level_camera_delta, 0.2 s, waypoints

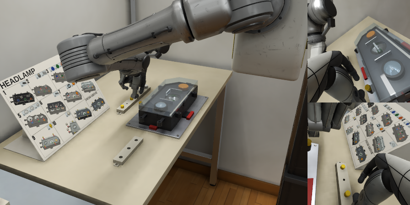R -106 621 1318, 0 100 0, -90 0 -44, 13, tips 16 30 122, 18 71 124, 7 47 80, -11 43 71. L -64 578 1160, 0 100 0, -35 0 -94, 12, tips 17 -31 122, 18 -71 123, 7 -47 77, -11 -44 69. Base. Camera 694, 0 47 88, 100 1 0

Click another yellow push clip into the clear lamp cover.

R500500498500499500499t500500500i500500500m500500500r500500500 L470475460500473500501t500501500i500499500m500500501r500500502 B500500500
